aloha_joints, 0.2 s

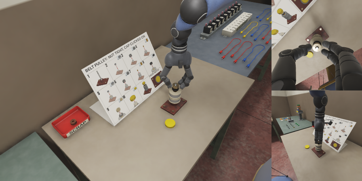R joints 143 42 -131 128 -65 28 -54, 592 -244 143, 0 0 -100, -74 -67 -1, 31, tips 0 -28 176, 15 26 178, -15 27 178. Torso joints 541. Base. Camera 276 385 743, 49 -55 -67, -78 -62 -7
[2.500, 0.727, -2.294, 2.240, -1.138, 0.483, -0.938, 0.21, 0.000, -0.028, 0.176, 0.015, 0.026, 0.178, -0.015, 0.027, 0.178, 0.541, 0.000, 0.000, 0.000]

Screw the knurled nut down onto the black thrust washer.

[2.512, 0.718, -2.310, 2.245, -1.122, 0.481, -1.356, 0.21, 0.000, -0.027, 0.176, 0.015, 0.026, 0.178, -0.015, 0.027, 0.178, 0.540, 0.000, 0.000, 0.000]
